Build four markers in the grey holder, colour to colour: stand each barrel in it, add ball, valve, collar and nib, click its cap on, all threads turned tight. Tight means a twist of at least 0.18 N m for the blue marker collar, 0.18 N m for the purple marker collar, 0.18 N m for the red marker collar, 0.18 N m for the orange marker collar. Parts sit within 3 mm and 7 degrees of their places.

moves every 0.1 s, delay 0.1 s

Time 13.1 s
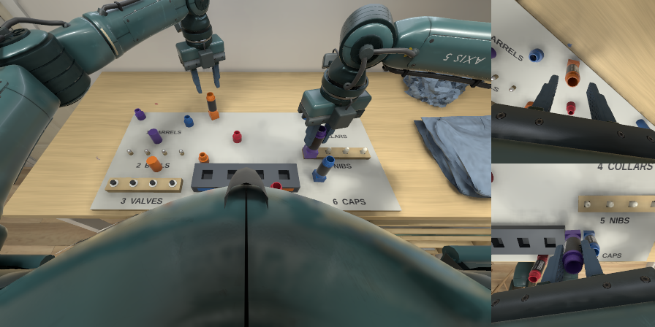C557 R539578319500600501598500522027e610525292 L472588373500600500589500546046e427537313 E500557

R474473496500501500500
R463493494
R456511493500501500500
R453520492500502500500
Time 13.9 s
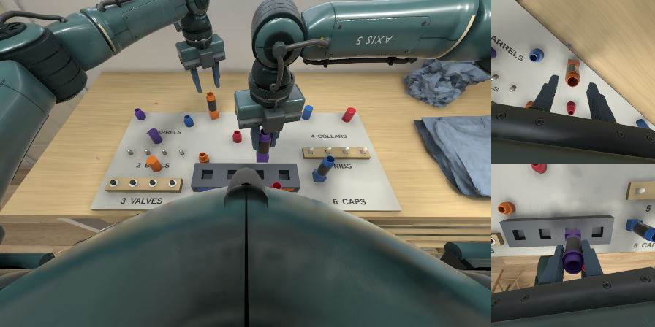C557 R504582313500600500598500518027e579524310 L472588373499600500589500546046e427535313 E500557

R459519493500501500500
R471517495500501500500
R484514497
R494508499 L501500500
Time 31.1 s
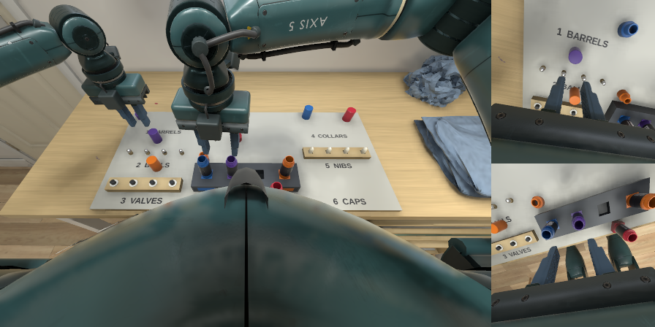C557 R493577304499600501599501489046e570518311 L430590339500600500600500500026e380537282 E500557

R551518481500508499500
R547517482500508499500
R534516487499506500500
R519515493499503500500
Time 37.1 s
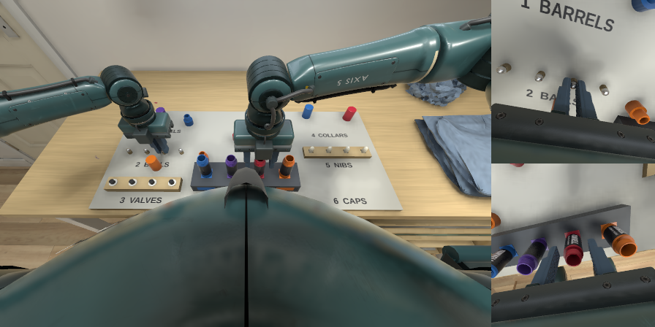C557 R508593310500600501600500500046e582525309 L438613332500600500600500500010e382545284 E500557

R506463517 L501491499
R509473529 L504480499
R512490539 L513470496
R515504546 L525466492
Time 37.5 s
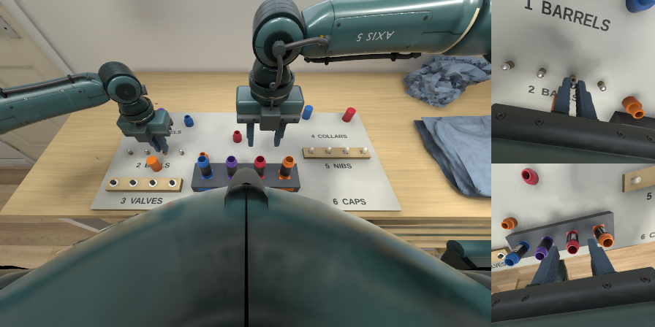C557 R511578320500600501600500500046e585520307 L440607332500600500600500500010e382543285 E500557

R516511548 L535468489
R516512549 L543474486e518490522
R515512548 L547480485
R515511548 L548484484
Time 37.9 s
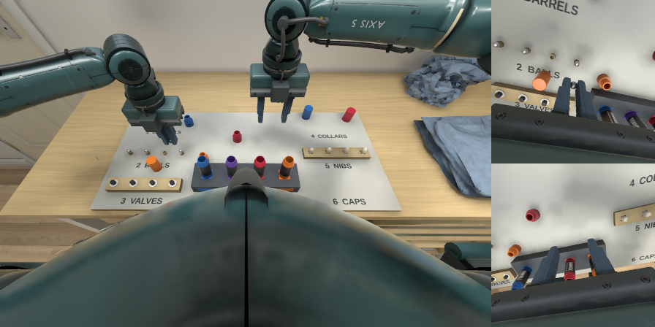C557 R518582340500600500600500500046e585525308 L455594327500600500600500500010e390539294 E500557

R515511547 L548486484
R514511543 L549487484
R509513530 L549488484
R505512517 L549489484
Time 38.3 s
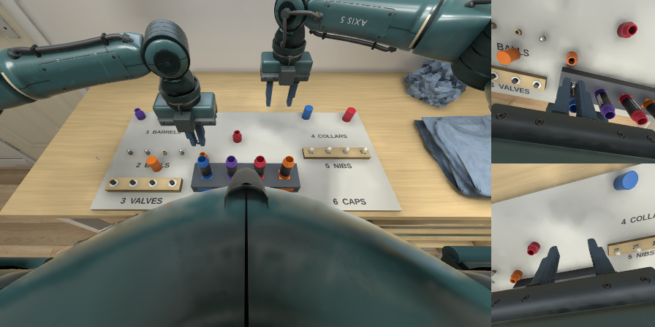C557 R524587359500600500600500500046e580529310 L476588320499600500600501500010e405538305 E500557

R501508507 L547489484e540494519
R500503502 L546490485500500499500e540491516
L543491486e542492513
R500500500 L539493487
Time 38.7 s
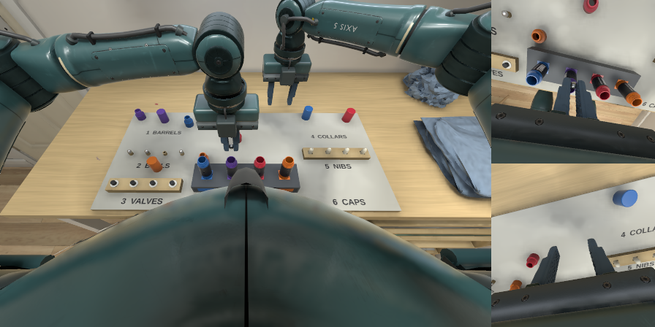C557 R525590362500600501600500500046e579530310 L496584313500600500600500500010e424535312 E500557

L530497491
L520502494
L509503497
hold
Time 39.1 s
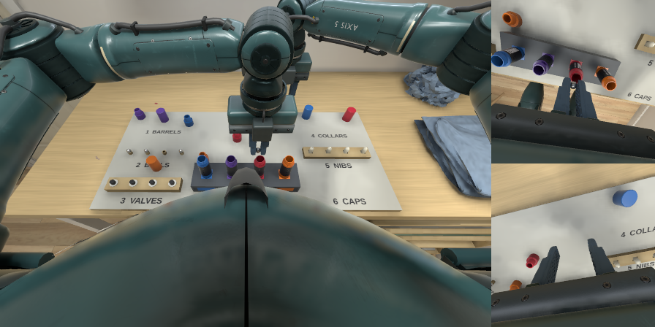C557 R525589362500600501600500500046e579530310 L508583309500600500600500500010e433535314 E500557

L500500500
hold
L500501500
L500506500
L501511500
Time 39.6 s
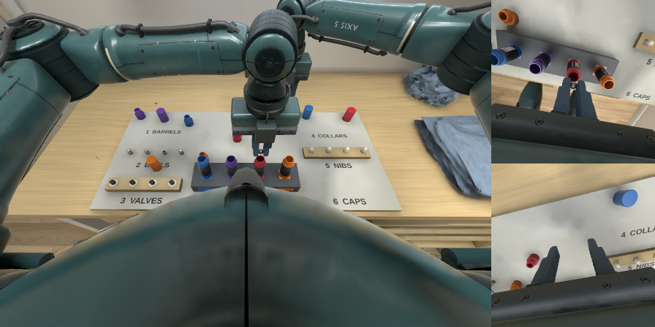C557 R525589362500600501600500500046e579530310 L508583309500600500600500500010e433535314 E500557

L501513500
L500512500500500500516
L500508500
hold
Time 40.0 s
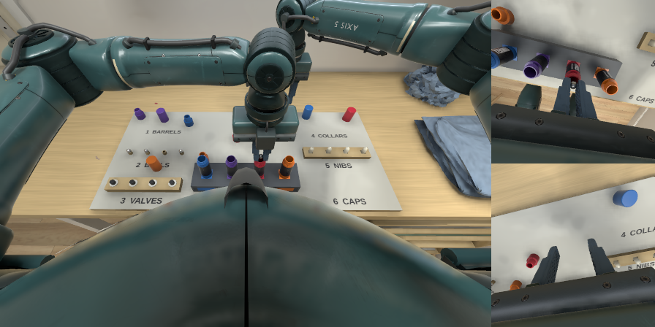C557 R525589362500600501600500500046e579530310 L508588309500600500600500500016e433538313 E500557

hold
hold
hold
hold
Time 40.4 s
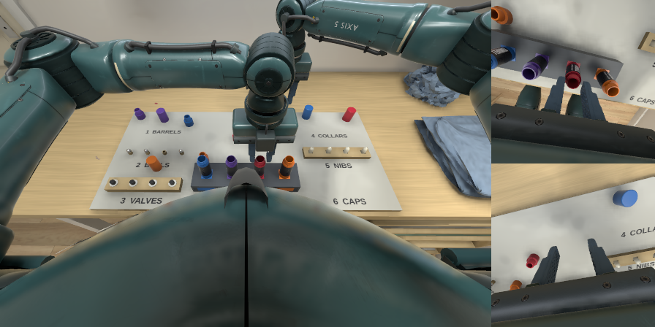C557 R525589362500600501600500500046e579530310 L508589309500600500600500500026e433538313 E500557

hold
hold
hold
hold
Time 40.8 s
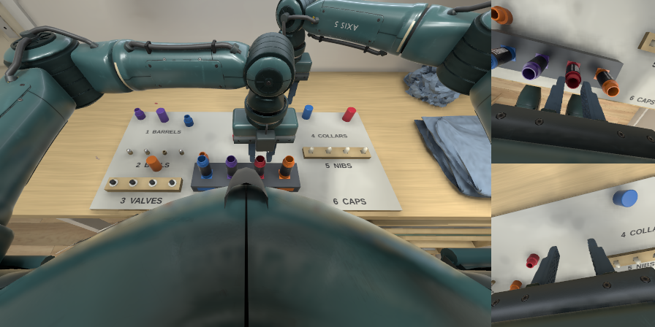C557 R525589362500600501600500500046e579530310 L508589309500600500600500500026e433538313 E500557

hold
L493493502
L484487506
L469490512
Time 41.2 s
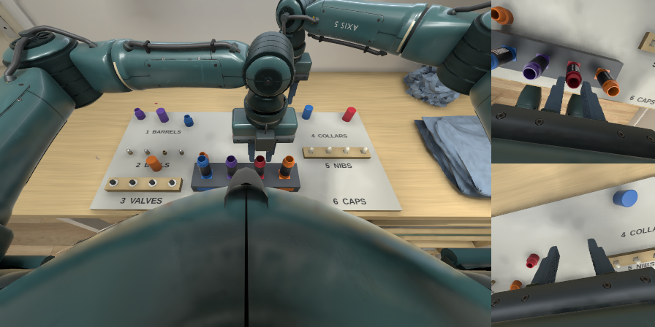C557 R525589362500600501600500500046e579530310 L506587310500600500600500499026e430537313 E500557

L456497518
L448501521
L447501521
L447501521e456499479
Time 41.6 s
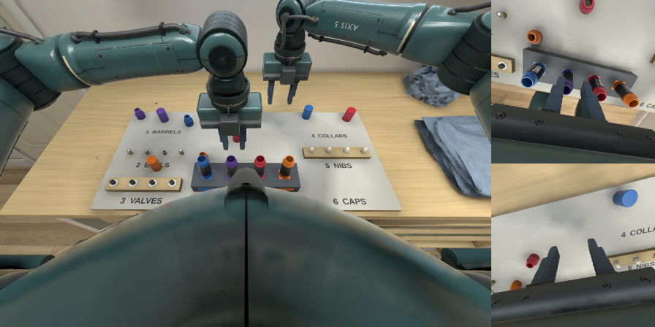C557 R525589362500600501600500500046e579530310 L487585318500600500600500500026e410537307 E500557

L447502521e459496477
L447502521
L448504521
L456513518
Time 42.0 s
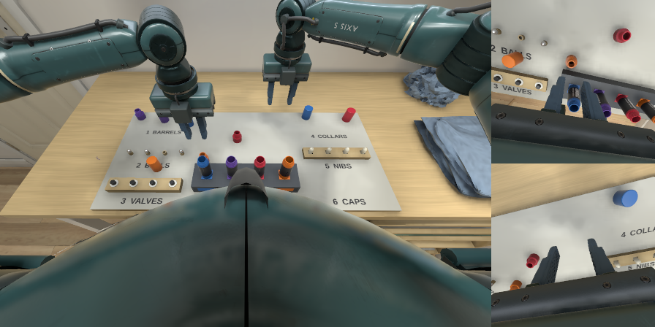C557 R525590362500600501600500500046e579530310 L465586327501600500600499499026e393537296 E500557

L466525514
L479534509
L490537505
L496533501
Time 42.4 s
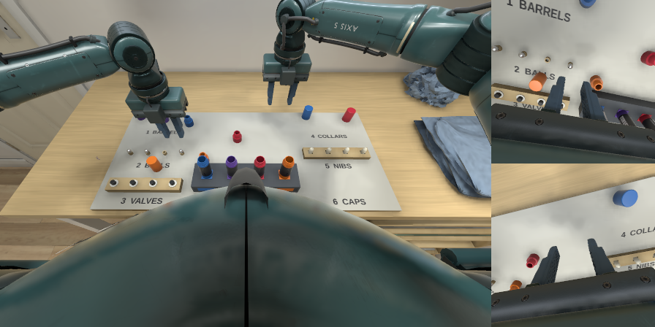C557 R525590362500600501600500500046e579530310 L452598332501600500600499499026e388542291 E500557

L499525500
L500514500
hold
hold
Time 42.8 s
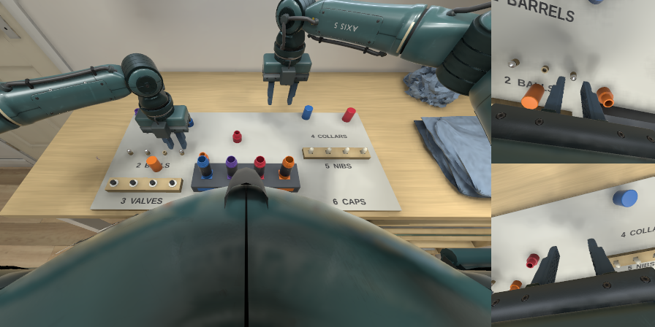C557 R525590362500600501600500500046e579530310 L451607332500600500600500499026e388545291 E500557

hold
hold
L500506500
L501513500e501501501
L501515500
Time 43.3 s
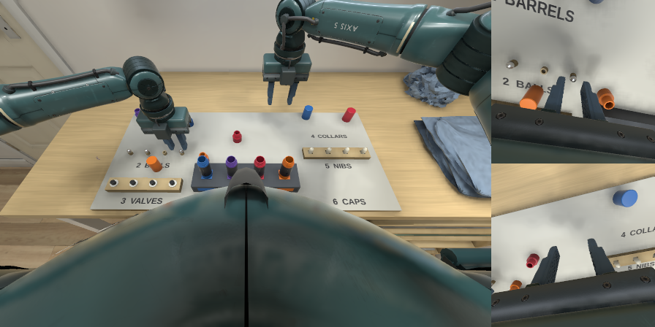C557 R525590362500600501600500500046e579530310 L452610332500600500600500499026e388546291 E500557

L500511500
L500507500
hold
hold
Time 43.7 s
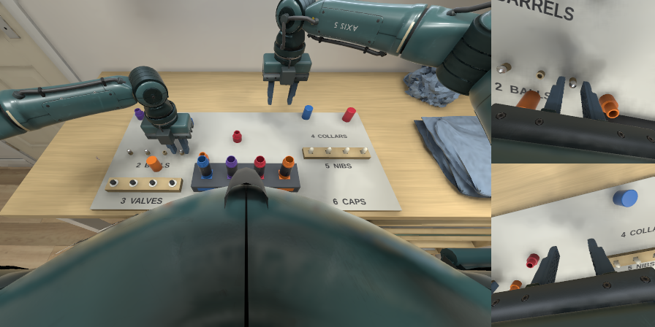C557 R525590362500600501600500500046e579530310 L452613332500600500600500500026e389547291 E500557

L500500500500500500474
hold
hold
hold
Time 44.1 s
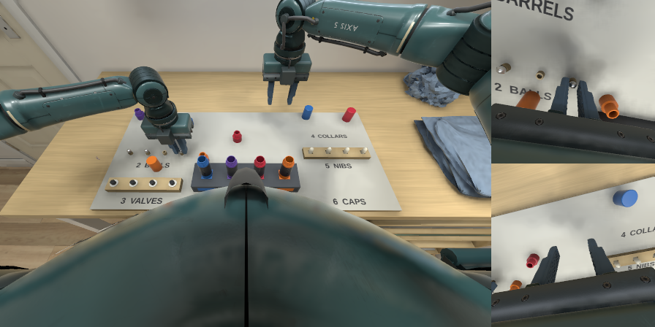C557 R525590362500600501600500500046e579530310 L452613332500600500600500500011e389547291 E500557

hold
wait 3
L500490499
L501480498
L505469496
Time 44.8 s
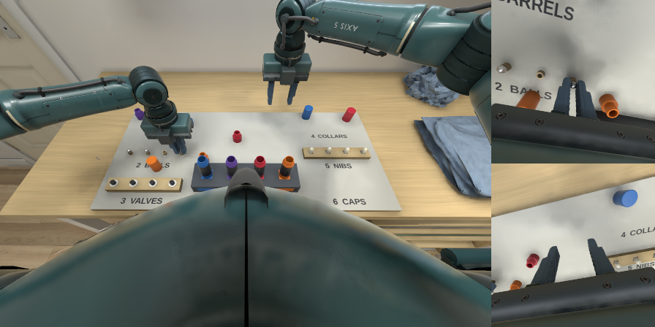C557 R525590362500600501600500500046e579530310 L452610332500600500600500499010e388545291 E500557

L509462491
L516462483
L523466477
L528471473
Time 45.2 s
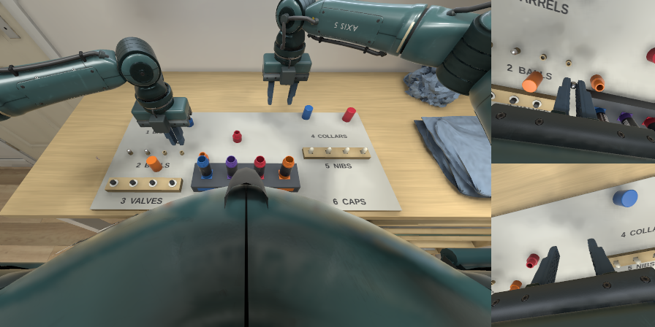C557 R525590362500600501600500500046e579530310 L457595327500600500600500500010e390540293 E500557

L531475470
L530479470e517488515
L527483473
L520491480
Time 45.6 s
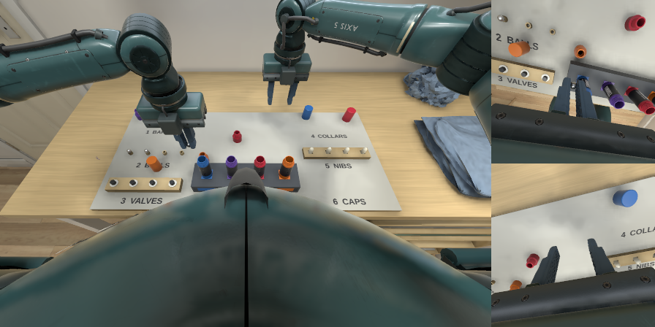C557 R525590362500600501600500500046e579530310 L469584314500600501600500500010e397535299 E500557

L513498487
L506501494
hold
hold
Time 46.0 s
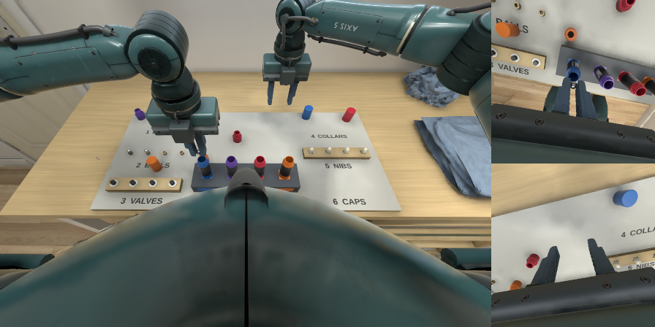C557 R525590362500600501600500500046e579530310 L474583309500600500600500500010e399535301 E500557

hold
hold
L500506501
L500512501
L500514501
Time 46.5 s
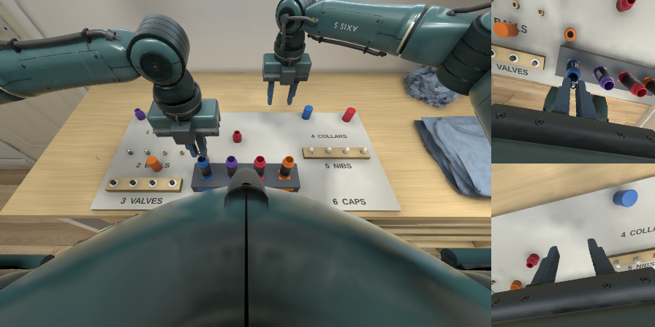C557 R525590362500600501600500500046e579530310 L474586310500600500600500500010e399537301 E500557

L500512501500500500516
L500507500
L500503500
hold
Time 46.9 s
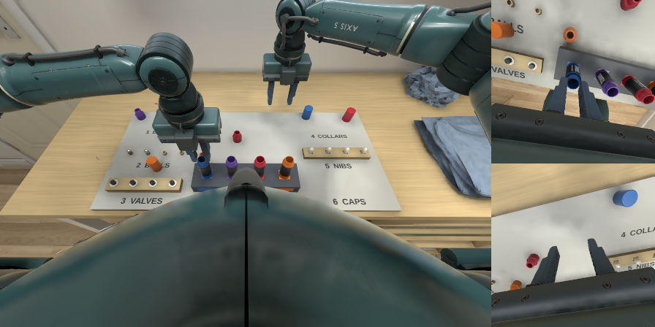C557 R525590362500600501600500500046e579530310 L474589310500600500600500500026e399539301 E500557

hold
hold
hold
hold
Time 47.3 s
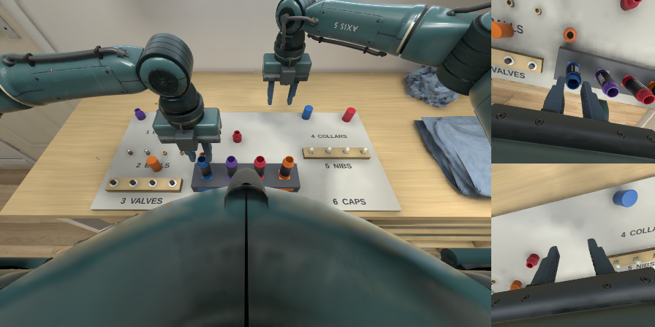C557 R525590362500600501600500500046e579530310 L474589310500600500600500500026e399539301 E500557

hold
hold
L494493498
L485487496500498500500
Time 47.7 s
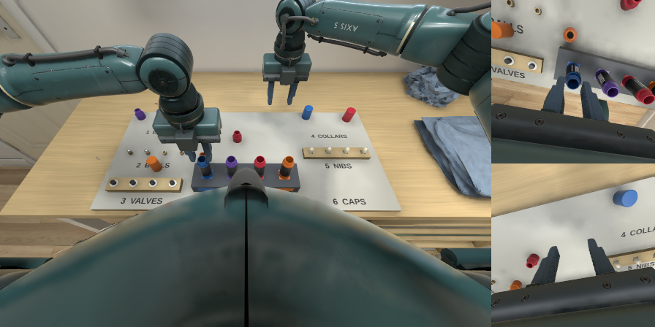C557 R525590362500600501600500500046e579530310 L473588309500600500600500500026e398538300 E500557

L469489493500496500500
L456498491500495500500
L456512490500496500500
L465525492500497501500
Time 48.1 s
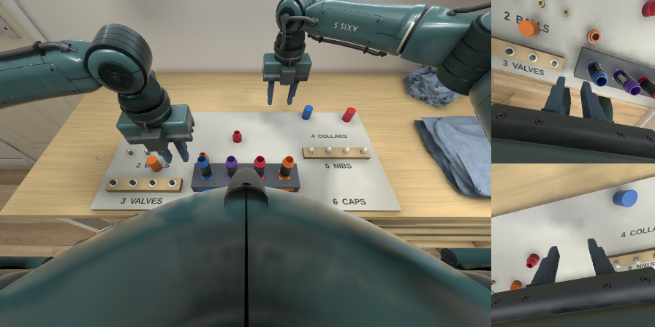C557 R525590362500600501600500500046e579530310 L458587306501600500600499506026e384538288 E500557

L478534495500498501500
L489537498
L496532499500499500500
L499524500e499506498
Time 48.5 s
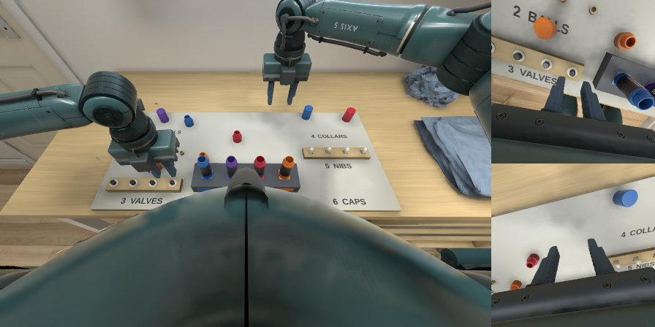C557 R525590362500600501600500500046e579530310 L451602305500600500600500508026e380543281 E500557

L500513500
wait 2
L500500500
L500501500
L500506500
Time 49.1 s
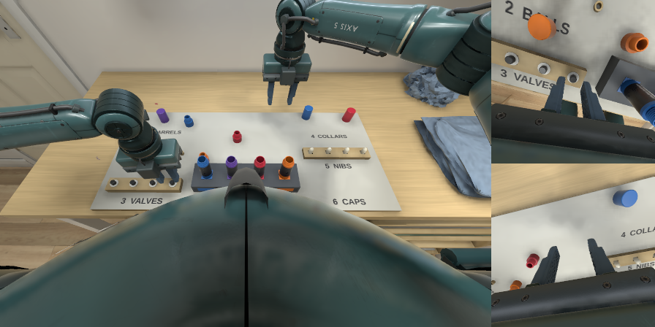C557 R525590362500600501600500500046e579530310 L451605305500600500600500508026e380544281 E500557

L500511500
L500513500
L500511500
L500506500
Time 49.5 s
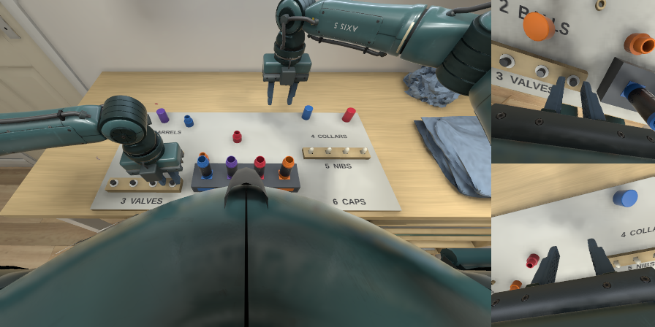C557 R525590362500600501600500500046e579530310 L451610305500600500600500508026e380546281 E500557

hold
hold
L500500500500500500474
hold
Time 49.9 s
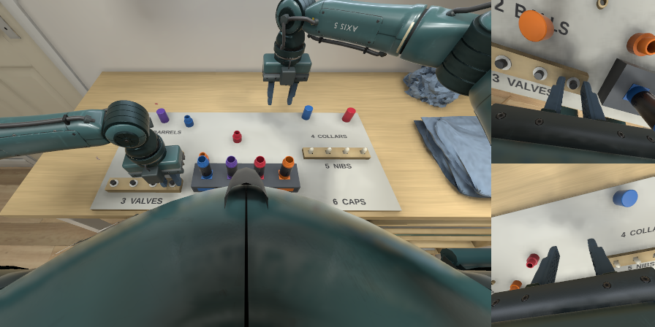C557 R525590362500600501600500500046e579530310 L451611305500600500600500508023e380546281 E500557

hold
hold
hold
hold
L500491500
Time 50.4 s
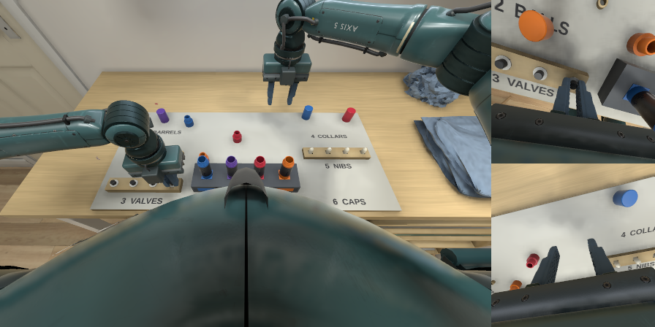C557 R525590362500600501600500500046e579530310 L451611305500600500600500508011e380546281 E500557

L500481500
L501472500
L501465500
L504457501
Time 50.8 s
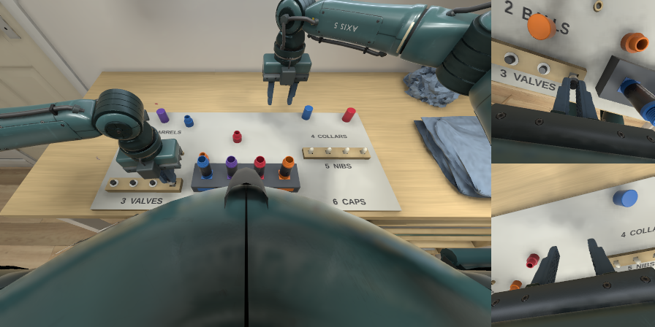C557 R525590362500600501600500500046e579530310 L452602305500600500600500508011e380542281 E500557

L510454500
L522461501500501500500e519482524
L534473503499502500500
L544485504499502500500
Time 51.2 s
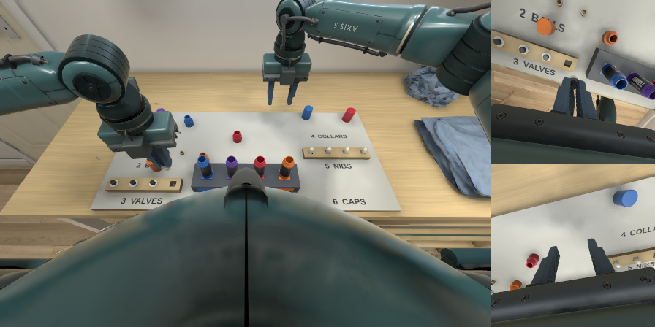C557 R525590362500600501600500500046e579530310 L458584305500600500600500507011e387535291 E500557

L550493505500502500500
L552496505500502500500
L552496505500502499500
L551496504500503499500
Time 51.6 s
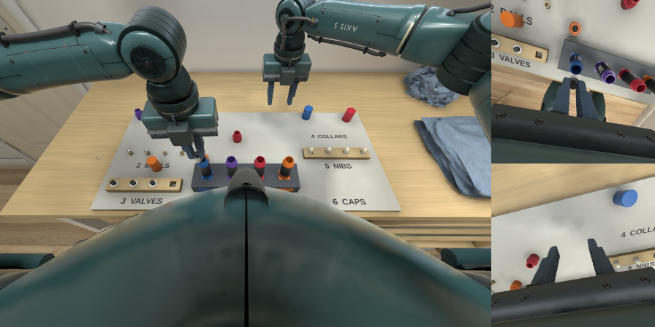C557 R525590362500600501600500500046e579530310 L479581307499600499600501504011e407534306 E500557

L551497504e549494520
L549497504501502499500
L545498504501502499500
L532503503500502500500
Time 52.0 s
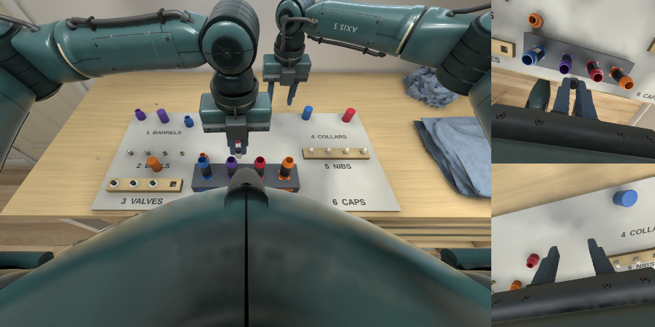C557 R525590362500600501600500500046e579530310 L501580309500600500600500501011e428533313 E500557

L519507502
L508505501
hold
L500500500500500499500
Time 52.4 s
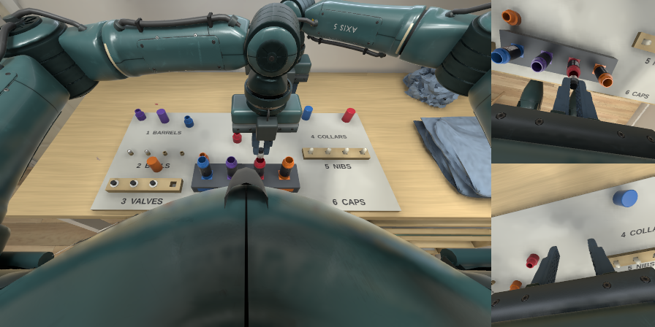C557 R525590362500600501600500500046e579530310 L508581309499600500600501500011e433534314 E500557

hold
L500501500
L500505500
L500510500
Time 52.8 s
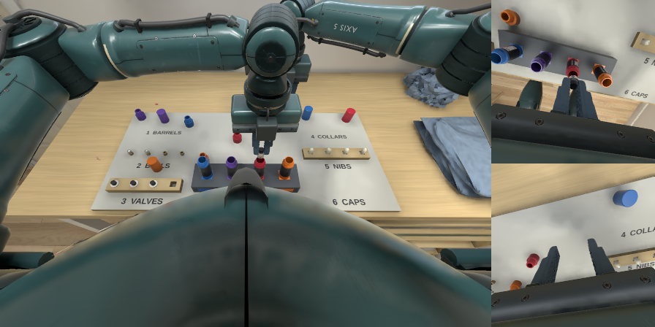C557 R525590362500600501600500500046e579530310 L508582309500600500600500500011e433534314 E500557

L500512500
L500512500
L500512500
L500511500
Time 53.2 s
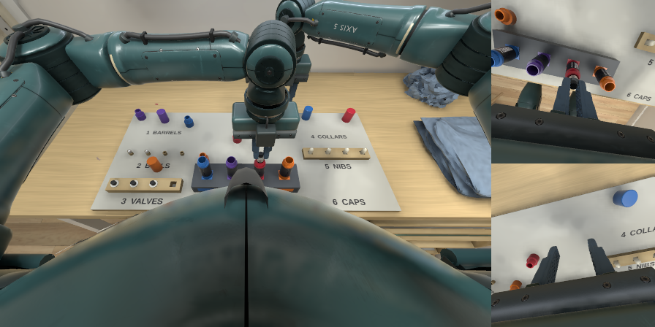C557 R525590362500600501600500500046e579530310 L508587309500600500600500500011e433537314 E500557

L500507500
hold
hold
L500500500500500500515
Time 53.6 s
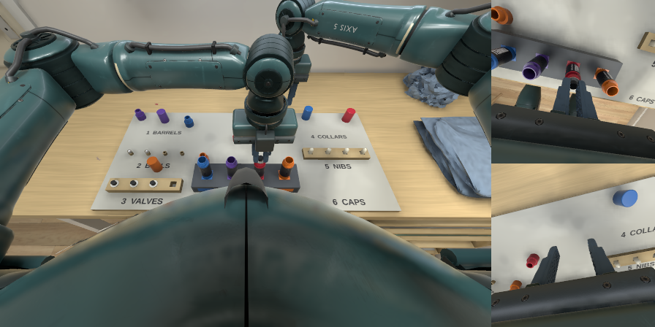C557 R525590362500600501600500500046e579530310 L508589309500600500600500500011e433538313 E500557

hold
L500499500
L499496500
L497489501
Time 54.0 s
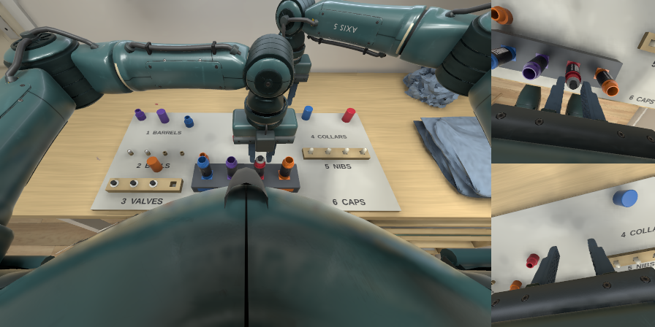C557 R525590362500600501600500500046e579530310 L508589309500600500600500500026e433538313 E500557

L493483502
L478486506
L462494510
L453503513
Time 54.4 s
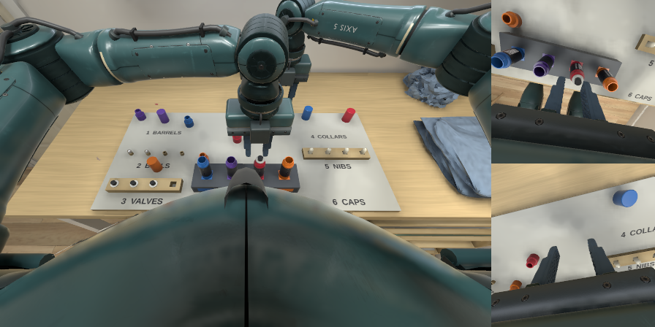C557 R525590362500600501600500500046e579530310 L501584311500600500600500500026e423536312 E500557

L451508514e453501484
L450510514
R499500499 L450510513500500501500
R492502497500498500500 L450511513
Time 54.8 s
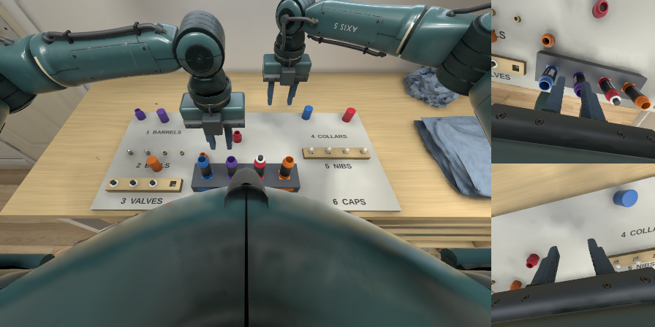C557 R525590362500600501600500500046e579530310 L480586317501600500600499500026e403537304 E500557

R483505493500495500500 L450511514
R472509487500491500500 L450511514
R464511483500489500500 L450511514
R459513481500487500500 L450510514
